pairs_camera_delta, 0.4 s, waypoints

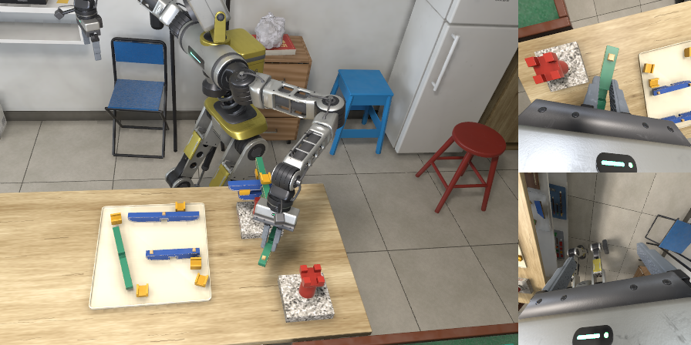R -588 -437 1628, -10 72 69, -53 -62 57, 110. L 28 196 1259, -19 89 41, -94 -28 17, 19. Base. Camera 1204, 10 -72 -69

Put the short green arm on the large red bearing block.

R: position x=+0 y=+0 z=+0 | L: position x=+105 y=+36 z=-31 rotation rx=+2.2 ry=-17.2 rz=-16.3 grip=-18 | base forward=+0 left=+0 turn_left=+0.0
